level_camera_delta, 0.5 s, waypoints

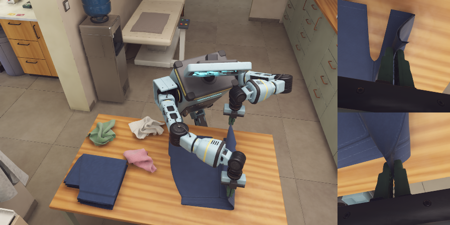R 298 1139 605, -4 97 -25, 99 0 -17, 4. L 359 1038 996, 1 100 0, 98 -1 -18, 4. Base. Camera 2033, 0 69 72, 100 0 0

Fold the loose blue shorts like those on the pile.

R500500500500500499496 L501500500500500499496 B448419509
